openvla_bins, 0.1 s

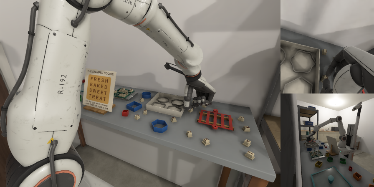R 256 81 703, -8 94 33, 82 -13 56, 0, tips 24 50 155, 26 81 157, 9 62 105, -14 57 94, -30 56 84. Base. Camera 1189, -2 -92 -39

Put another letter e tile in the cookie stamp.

128 127 128 128 128 128 0 128 130 127 128 126 127 128 128 125 128 128 125 128 128 125 128 128 128
